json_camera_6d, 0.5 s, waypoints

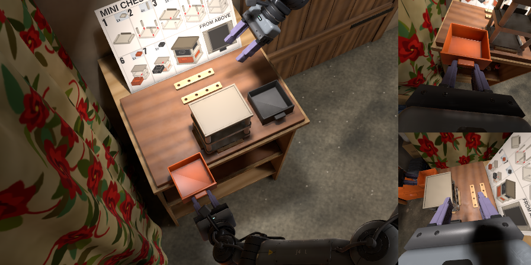R 102 -233 1072, -65 57 50, -42 -82 39, 60. L 11 189 1087, -31 -46 83, 90 -41 12, 35. Base. Camera 1887, -7 -41 -91
{"right": {"position": [0.102, -0.233, 1.072], "rotation": [-0.631, -0.047, -0.775, -0.421, -0.818, 0.392], "gripper": 0.060}, "left": {"position": [0.011, 0.189, 1.087], "rotation": [-0.287, -0.788, -0.544, 0.905, -0.410, 0.116], "gripper": 0.035}, "base": [0.000, 0.000, 0.000]}

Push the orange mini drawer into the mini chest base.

{"right": {"position": [0.102, -0.233, 1.072], "rotation": [-0.631, -0.056, -0.774, -0.412, -0.821, 0.395], "gripper": 0.060}, "left": {"position": [0.113, 0.166, 1.090], "rotation": [-0.283, -0.790, -0.544, 0.909, -0.402, 0.111], "gripper": 0.025}, "base": [0.000, 0.000, 0.000]}
